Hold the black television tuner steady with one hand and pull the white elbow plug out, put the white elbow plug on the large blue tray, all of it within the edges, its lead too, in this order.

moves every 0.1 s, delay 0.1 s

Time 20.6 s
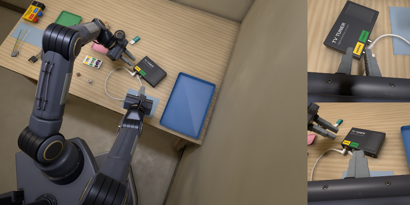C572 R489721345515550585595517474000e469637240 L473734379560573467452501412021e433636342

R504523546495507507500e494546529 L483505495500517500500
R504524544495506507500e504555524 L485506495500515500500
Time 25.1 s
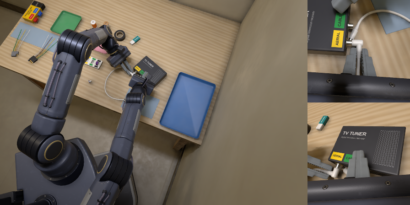C572 R491743369517556581590526464000e470676252 L471750373548574452429500429009e437650348

L494499493
R499520496 L493499492
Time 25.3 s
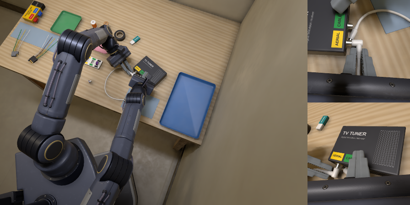C572 R491743369517556581590526464000e470676252 L471750373548574453429501429009e436650347

L492500492
L492500491
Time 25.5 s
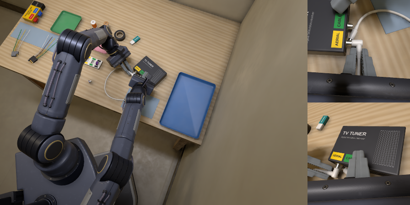C572 R491743369517556581590526464000e470676252 L470750373548574453430501429009e436650347

R499520496 L491500491
L490500491
